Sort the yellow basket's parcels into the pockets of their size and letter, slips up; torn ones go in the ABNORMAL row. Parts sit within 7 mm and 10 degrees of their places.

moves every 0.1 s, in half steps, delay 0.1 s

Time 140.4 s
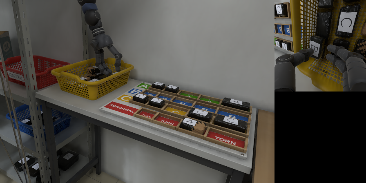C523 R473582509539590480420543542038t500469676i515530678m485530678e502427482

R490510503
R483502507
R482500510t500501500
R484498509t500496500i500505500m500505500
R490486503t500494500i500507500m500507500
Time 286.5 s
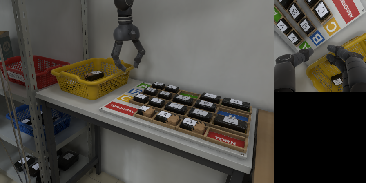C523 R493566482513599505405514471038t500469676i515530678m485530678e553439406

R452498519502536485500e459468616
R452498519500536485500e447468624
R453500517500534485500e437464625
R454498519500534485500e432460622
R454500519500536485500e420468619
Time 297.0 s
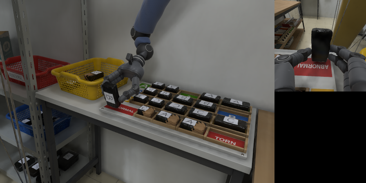C523 R483585437457549424413499549048t500464677i515535678m485535678e536448442

hold
hold
hold
R498496501
hold
hold
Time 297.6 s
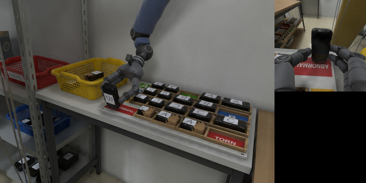C523 R483585437457549424413499549048t500464677i515535678m485535678e535449443

hold
R496498499
R496502499499502498500i500497500
R497506499
R499508498
R497506499
R496506499t500504499m500497499
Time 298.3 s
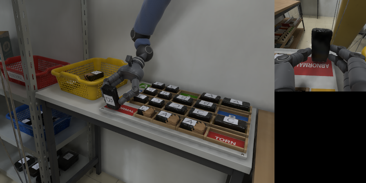C523 R483586437457549424413500549048t500464677i515535678m485535678e535450442

R497496499
hold
Rm500497500
hold
hold
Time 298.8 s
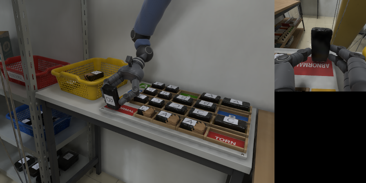C523 R483587437457549424413500549048t500464677i515535678m485535678e535450442

hold
R499498504
R500502508
R501504510
R502504508
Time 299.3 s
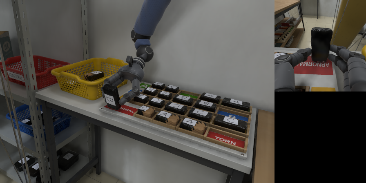C523 R483587438457549424413500549048t500464677i515535678m485535678e535451443

R502504508
R502506506t500503499i500498499
Rt500501500i500499500m500499500
R498500501t500499500i500501500m500501500
Rt500498500i500502500m500502500
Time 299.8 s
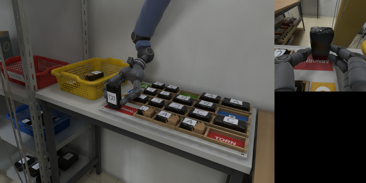C523 R484588439457549424413500549049t500464677i515535678m485535678e533452445

Rt500496500i500504500m500504500
Rt500495500i500505500m500505500
hold
Rt500498500i500502500
hold
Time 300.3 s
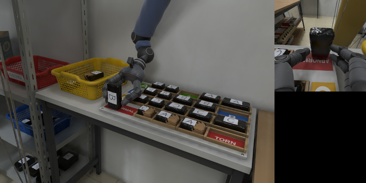C523 R484588439457549424413500549059t500458677i515540678m485540679e533452445

hold
R497496499503500497500t500495500i500505500m500504500
R497494497510500493500
R496492495519500488500
R496490493527500485500t500499500
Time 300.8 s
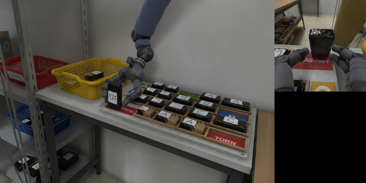C523 R484588439458552426413501549066t500455677i515544678m485543678e535450442

R494488494533500483500
R494488494534500481500e551468409
R494488494536500480500e549484396
R494488494536500480500
R494488494534502481500e536486407
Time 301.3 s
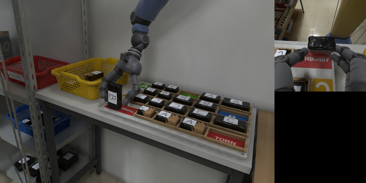C523 R484587438469576443413501549068t500454677i515545678m485544678e548442421

R494490494534502481500e531502400
R494492494534500481500e528508401
R493492492534500481500e522514403
R491492490536500480500e517522400
R493492492536500480500e512520406
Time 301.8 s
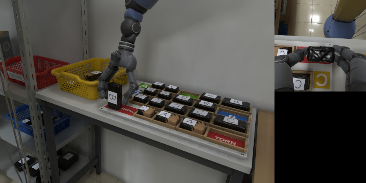C523 R483585438484594470413501550068t500454677i515545678m485544678e555442398

R493494492534500481500e512510417
R493494492534500481500e508508424
R493496492536500480500e506510420
R491496490536500480500
R491496490536500480500
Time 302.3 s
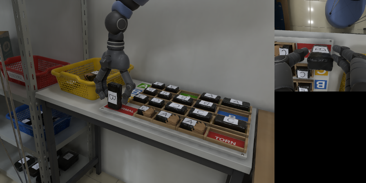C523 R483584437501600500413500550068t500454677i515545678m485544678e557445378

R493496492534498483500
R493498492531498484500
R494498494527500485500
R492500494525500486500
R492500496522500489500
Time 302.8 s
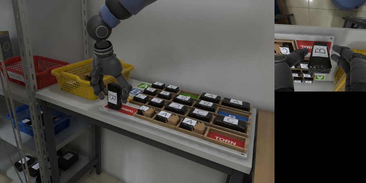C523 R482584436516595527413500550069t500454677i515545678m485544678e556452357

R494498495518498492500e475522393
R496498499517498493500e473526402
R498500501517498493500e471532415
R497500499517498493500e470538425
R498500501517498493500e468546439
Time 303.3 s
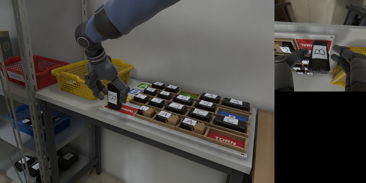C523 R481584435523588540413500550069t500454677i515545678m485544678e550460335

R497500499516500491500
R499500498518500490500
R499502498518498490500
R497502499519498488500
R496502499525500486500
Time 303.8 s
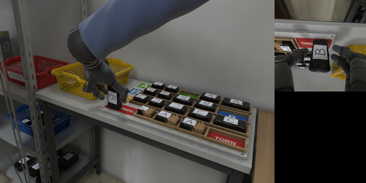C523 R481583434528581551413499550069t500454677i515545678m485544678e544471327

R495502497530500482500
R496502495533500479500
R496504493536500476500
R494504495536500476500
R492504496537500478500
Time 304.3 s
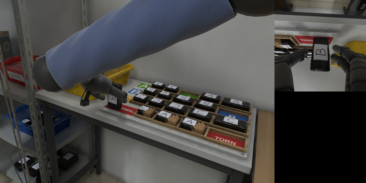C523 R481584433538563568413498550069t500454677i515545678m485544678e535489325

R493502498533500479500e450558476
R493502498530500482500e444550455
R494502495528500483500e441544445
R492504496528500483500e439544446
R493504498530500482500e434546450
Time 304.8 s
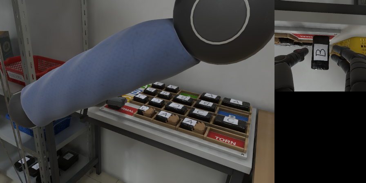C523 R481584433546535581413499550069t500454677i515545678m485544678e522503317

R495504497530500482500e432544452
R495502497530500482500e434542456
R495502497525500486500e444534467
R495502497518500490500e457524478
R497500499509500495500
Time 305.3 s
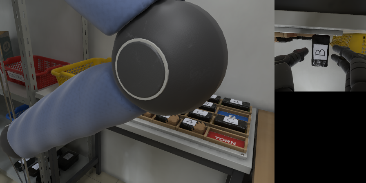C523 R480585432550507587413499550069t500454677i515545678m485544678e505514306

R497500499503500497500
hold
hold
hold
R497496503e494500489
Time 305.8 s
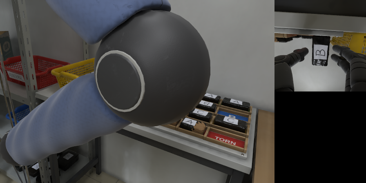C523 R480585432550502587413499550069t500454677i515545678m485544678e502516305

R497496505502500499500t500504500i500496500m500495500e491500484
Rt500512500i500488500m500488500e488498483
Rt500512500i500488500m500488500
R498498501t500512500i500488500m500487500e496496489
Rt500501500i500487500m500496500
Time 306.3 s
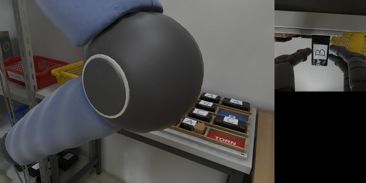C523 R480585433550501587413499550049t500463677i515535678m485535679e500516303

Rt500503499i500499499m500497499
Rt500507498i500498498m500496498
R498496501t500512497i500497498m500495498
R498480501500498500500t500510498e500486481
R500462500498498501500i500494499m500493498e507470468
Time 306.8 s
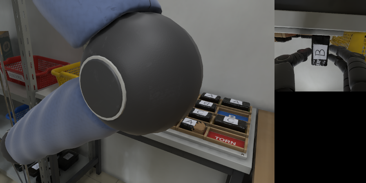C523 R480584433550501587413499550047t500464677i515534678m485534678e500516302

R506454498489492506500m500492498e542438474
R514456498480486509500e576408482
R525458500474480512500
R529464499473476513500
R537472499472474511500
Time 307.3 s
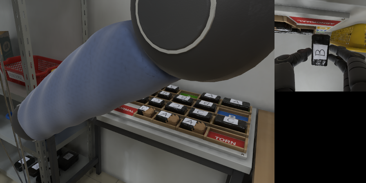C523 R484575433540518590409499540047t500464677i515534678m485534678e511500296

R546478498471474509500
R556484497471472509500
R562488497471470507500
R566492496472470505500
R568492497472470505500
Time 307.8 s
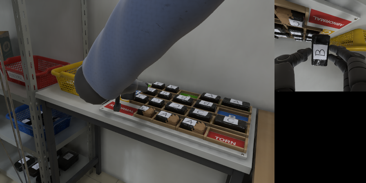C523 R497571433516542589402499518047t500464677i515534678m485534678e530464293

R566492496470470503500
R568490497469470501500
R568492497471472501500
R566494498471472501500
R567494500470472499500
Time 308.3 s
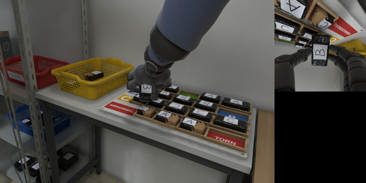C523 R514571432494563577400499493047t500464677i515534678m485534678e535438291

R569492499471470494500
R570492501471470494500
R568494502470472493500
R572494502472472492500
R574496502474472489500
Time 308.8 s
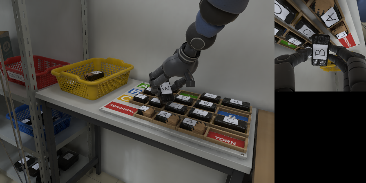C523 R531571431481580556405499468047t500464677i515534678m485534678e537435294

R578496503473470488500
R580498502475470487500
R583498503477470486500
R587500504476470484500
R587502502476470484500e529540579
